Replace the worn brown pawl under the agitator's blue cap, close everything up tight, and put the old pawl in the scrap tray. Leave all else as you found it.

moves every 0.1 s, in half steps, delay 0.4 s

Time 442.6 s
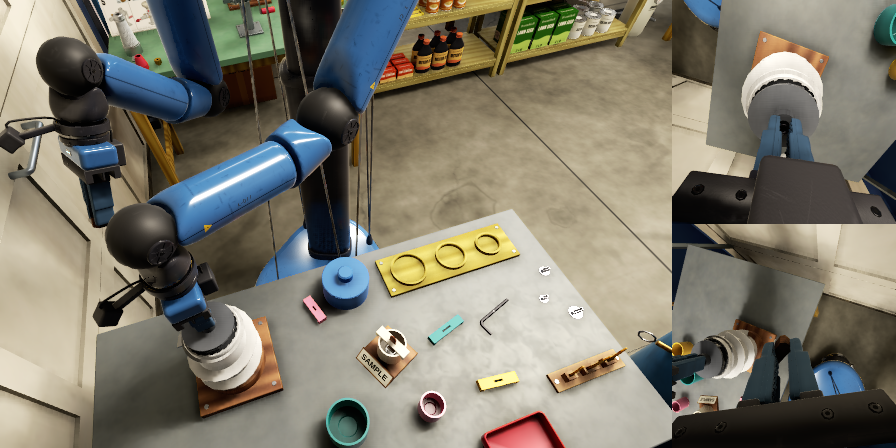C553 R391623349487590459426519564015e418621432 L433648316500600500535500406011e485597377

L498500501499616498500
L498500501500616500500
L498500501502616499500
L500500500502616499500
L498500501500616500500
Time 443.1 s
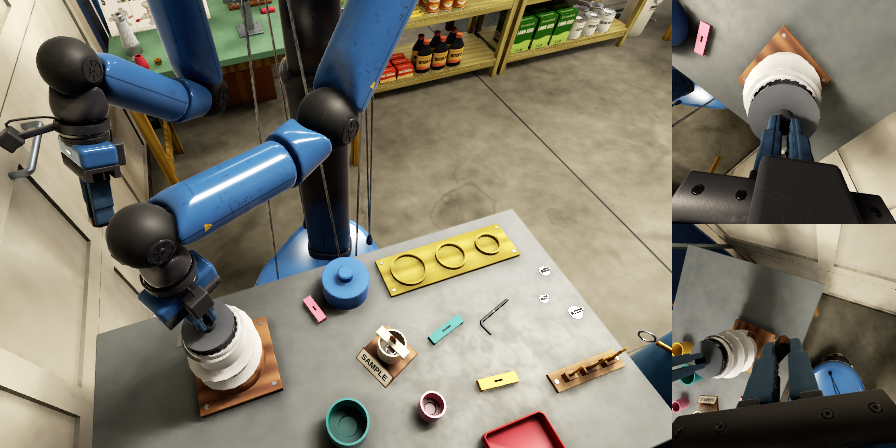C553 R391623350487590459426519564015e418621432 L433648316500600499431500428011e485597377

L498500501500616500500
L498500501500616500500
L498500501500616500500
L498500501500616500500
L498500501500618500500
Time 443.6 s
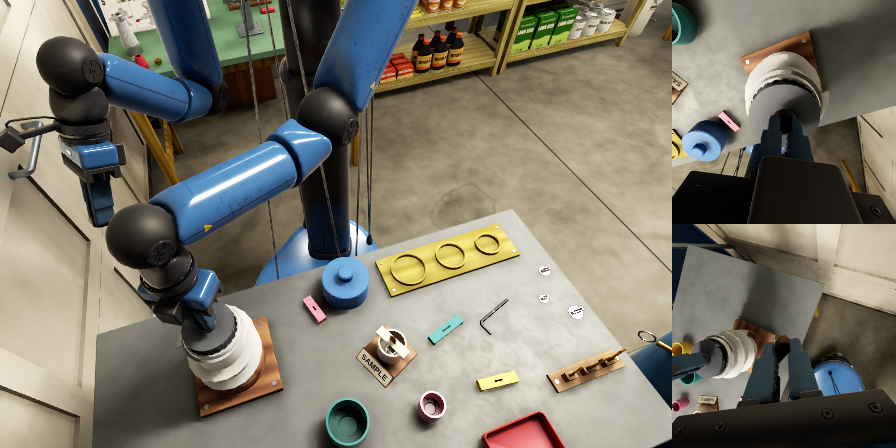C553 R391623350487590459426519564015e418621432 L433648316500600500405500530011e485597377

L498500501500616500500
L498500501500616500500
L498500501500616500500
L498500501500616500500
L496500502500616500500
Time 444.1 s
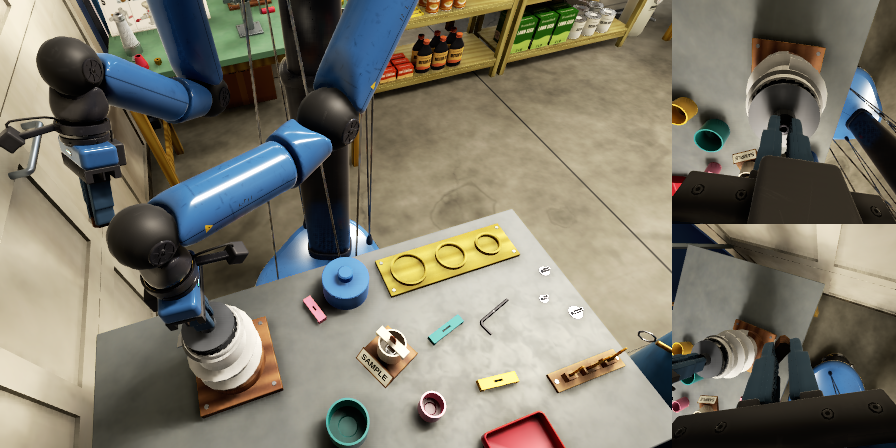C553 R391623349487590459426519564015e418621432 L433648316500600500486500599011e485597377

L496500502500616500500
L498500501500616500500
L499500503500618500500
L499500503500616500500
L499500503500608500510
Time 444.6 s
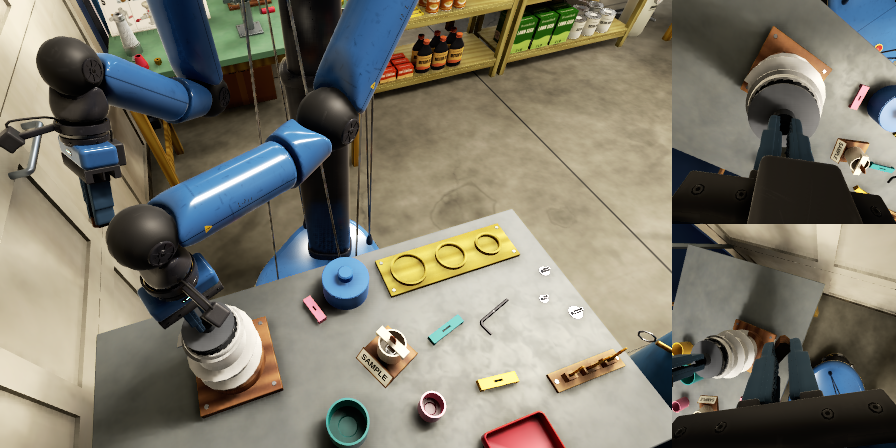C553 R391623349487590459426519564015e418621432 L433648316500600500582500557011e485597376

L499500503500568500508
hold
hold
hold
hold
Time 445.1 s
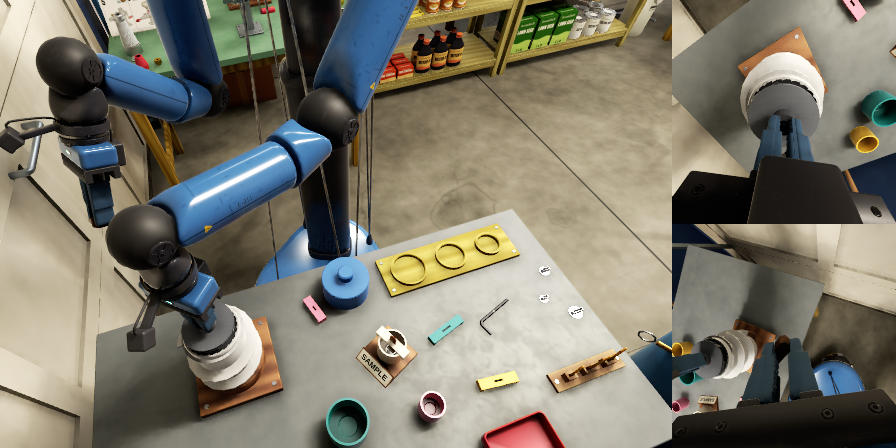C553 R391623349487590459426519564015e418621432 L433648316500600500591500457011e485597377

L500500500500492500500
L500500500500452500500
L500500500500410500500
L500498500500392500500
L500498500500390500500
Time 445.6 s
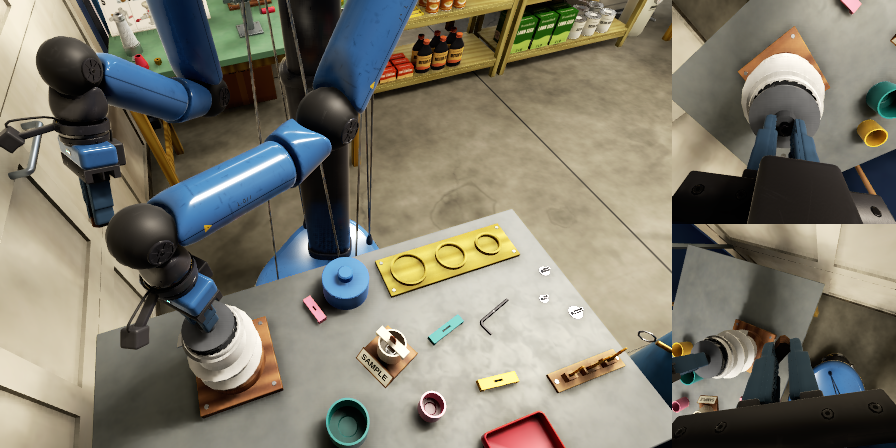C553 R391623350487590459426519564015e418621432 L433648316500600500589500455019e485597377

L500500500500388500500
L500500500500388500500
L500498500500388500500
L500498500500388500500
L500500500500390500500
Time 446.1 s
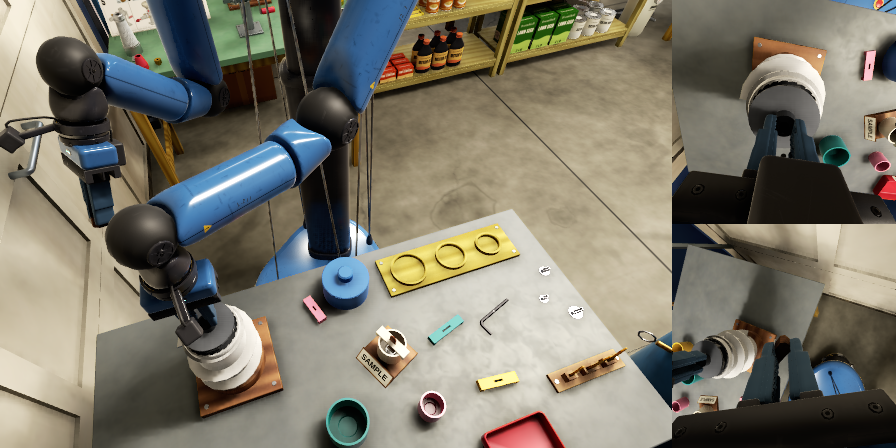C553 R391623350487590459426519564015e418621432 L433648316500600500592500540019e484597377

L500500500500390500500
L501500502500388500500
L501500502500388500500
L500500500500388500500
L500498500500396500481
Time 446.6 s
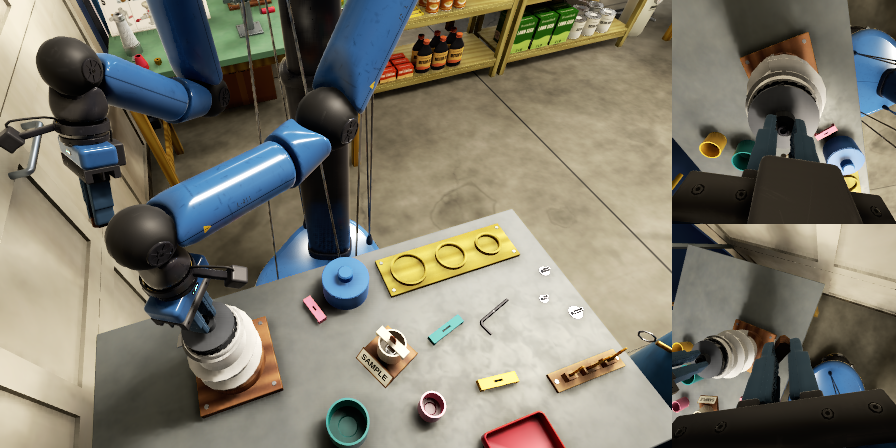C553 R391623350487590459426519564015e418621432 L433648316500600500509500600019e484597376

L500498500500436500500
hold
hold
L499500503500500500500
hold
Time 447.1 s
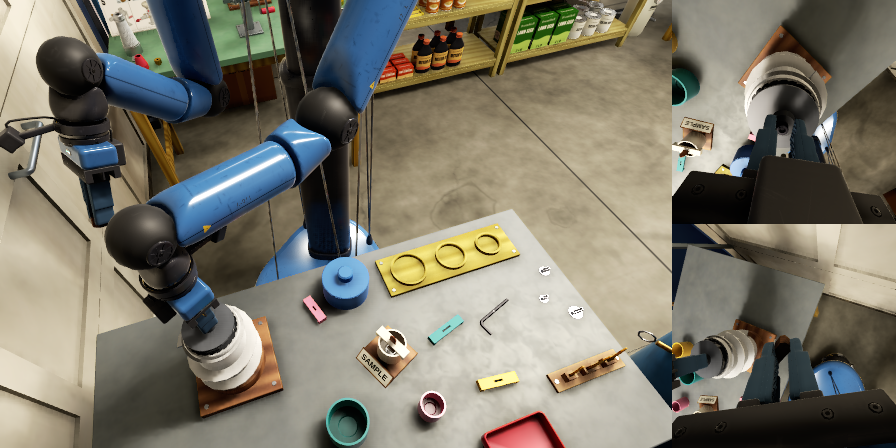C553 R391623350487590459426519564015e418621432 L433648316500600500424500566019e484597376

hold
L499500503500548500500
L499500503500596500500
L499500503500612500500
L499500503500612500500
L498500501500612500500
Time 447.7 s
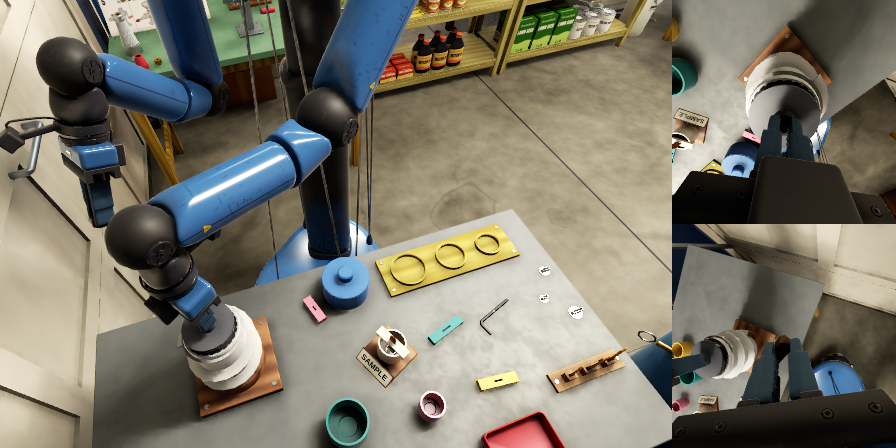C553 R391623349487590459426519564015e418621432 L433648316500600500422500562011e484597376

L498500501500614500500
L498500501500614500500
L498500501500614500500
L498500501500614500500
L498500501500614500500
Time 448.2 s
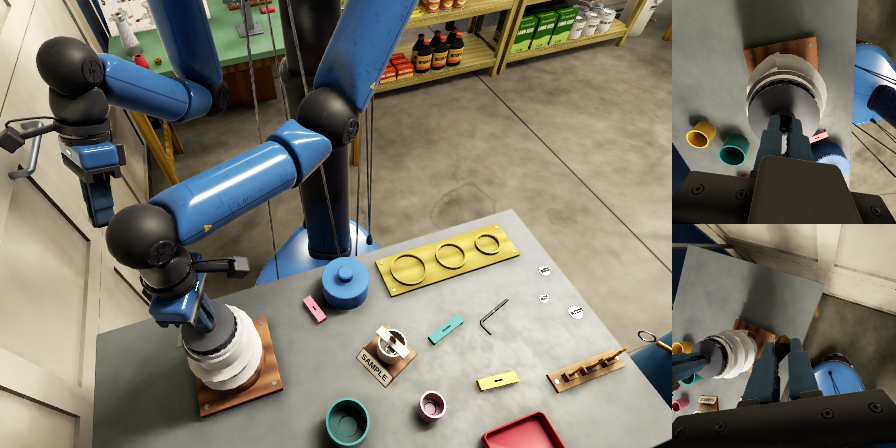C553 R391623350487590459426519564015e418621432 L433648316500600500514500599011e485597377

L498500501500612500500
L500500500500612500500
L499500498500614500500
L499500498500606500516
L498500501500566500500
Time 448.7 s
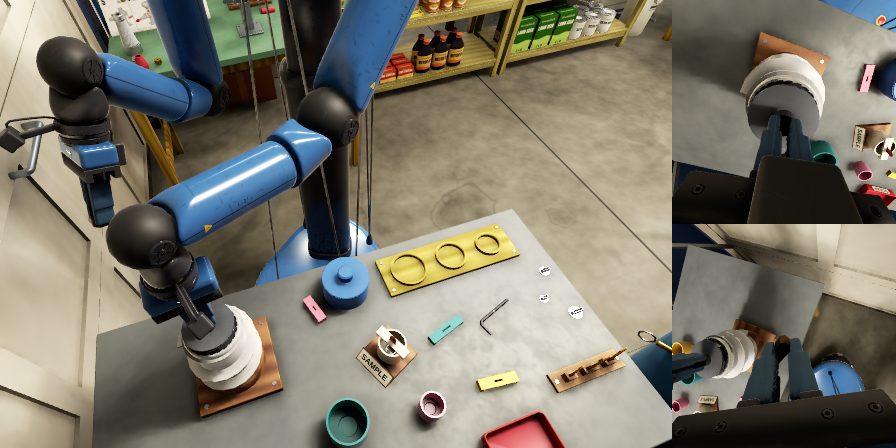C553 R391623350487590459426519564015e418621432 L433648316500600500594500534011e485597377

hold
hold
hold
L500500500
hold
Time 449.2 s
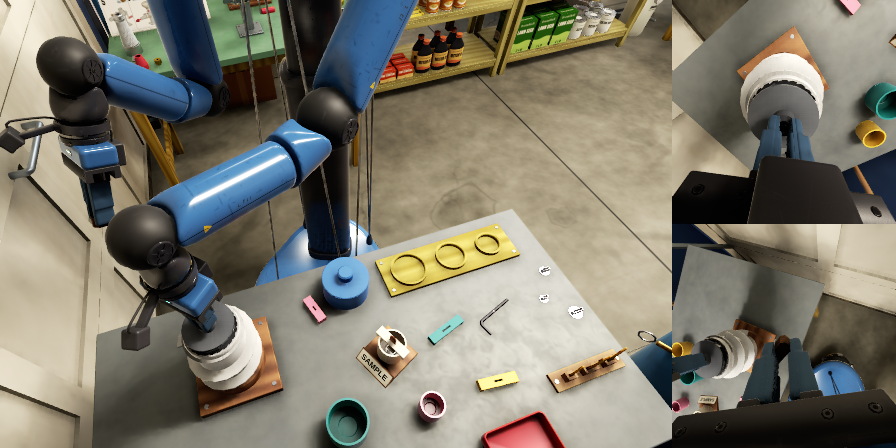C553 R391623349487590459426519564015e418621432 L433648316500600500589500454012e484597376

hold
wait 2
L503482501
L508468503500496500500
L528476509500488500500
L554494517500478500503
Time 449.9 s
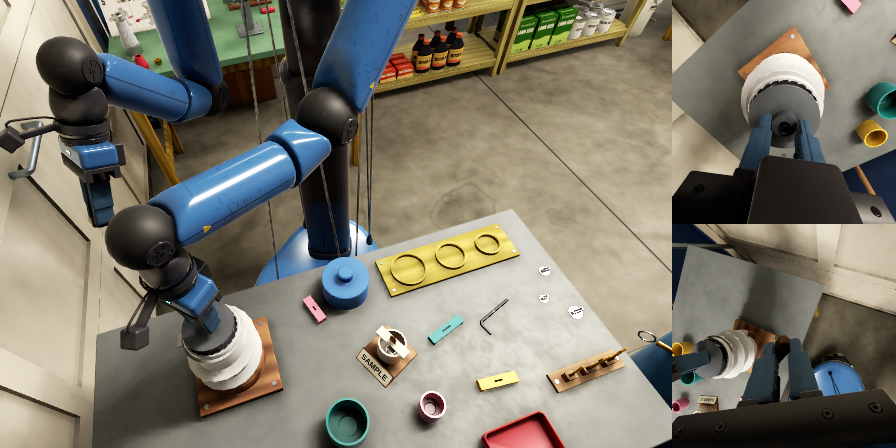C553 R391623350487590459426519564015e418621432 L433648316500600500589500454029e484597376

L581508524500464500500
L600516531500454500500
L610520533500450500500
L609524532500446500500
L608526530502442499500
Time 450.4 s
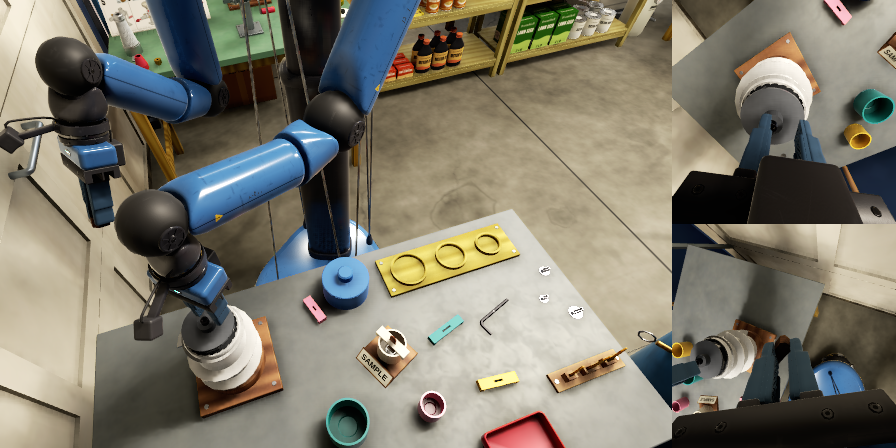C553 R391623350487590459426519564015e418621432 L439644318500600500593500463029e489601379

L610528529502440499503
L611528526500440500500
L611530526499438498500
L610530524501436497500
L611530522502436499504
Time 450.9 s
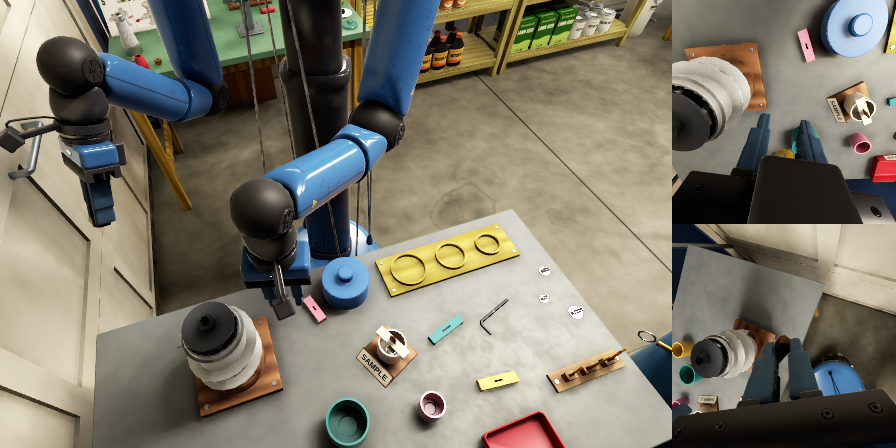C553 R391623350487590459426519564015e418621432 L469649326499600500599501512032e507614393

L613530521500436500500
L610528520499436498500
L610528520501436497500
L612530519500436500503
L612530519500438500500
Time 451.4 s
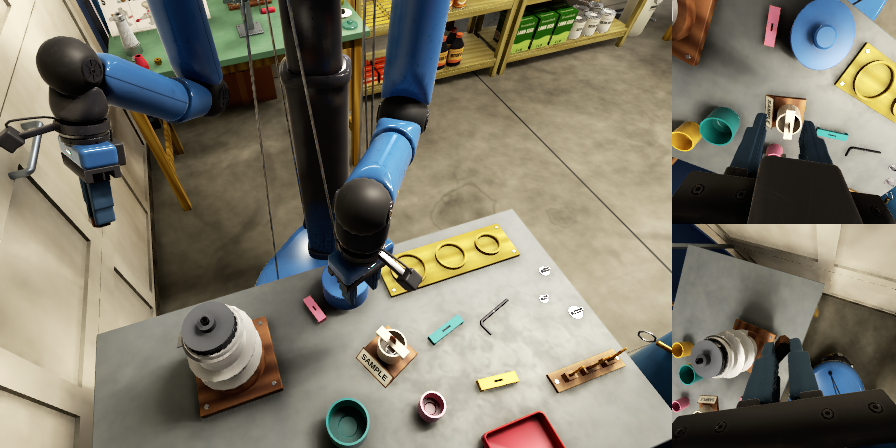C553 R391623350487590459426519564015e418621432 L500657333499600500575500566039e520620407

L612528519501438497500
L612528519501440497500
L611530517499442498500
L612536519499442498500
L609540518499444498500
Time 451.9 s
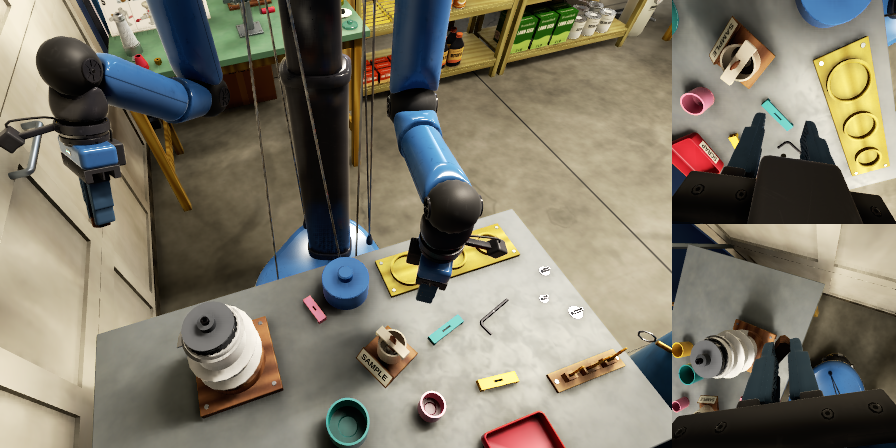C553 R391623350487590459426519564015e418621432 L531665339499600500522501597042e525621417

L601548518501450497500
L589556517502456499500
L561558509500464500500
L532554503499474498500
L513542500
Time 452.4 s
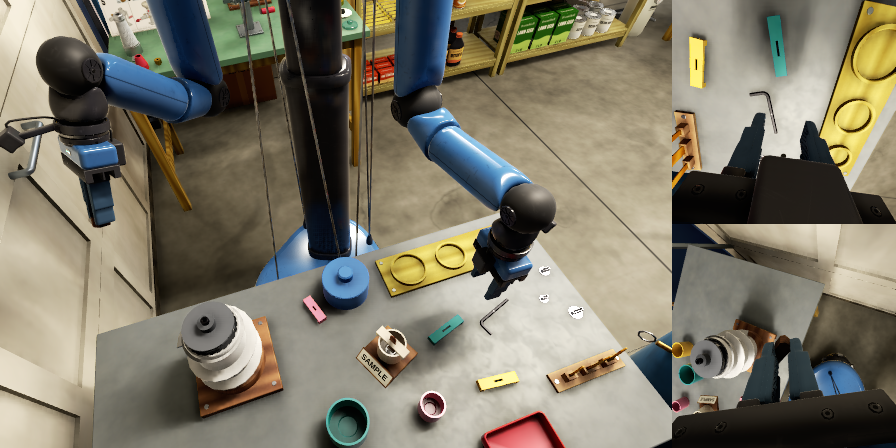C553 R391623350487590459426519564015e418621432 L561675344499600499466500594042e528621417

L504530500
L500516500
hold
hold
hold
